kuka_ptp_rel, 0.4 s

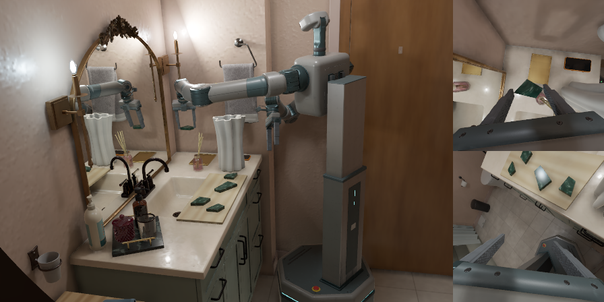R joints 44 -10 -83 120 -120 90 60, 170 253 185, -35 41 -84, 75 -42 -52, 128. L joints 84 62 -86 89 -89 75 -16, 665 439 254, 18 -17 -97, -67 -74 0, 79. Torso joints 924. Base. Camera -1256 1882 958, 70 -63 -34, -69 -72 -6

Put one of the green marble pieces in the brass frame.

L: PTP_REL {A1 -1.66, A2 -3.70, A3 0.46, A4 -2.72, A5 2.41, A6 1.19, A7 -15.88}
L: GRIP(69.4)
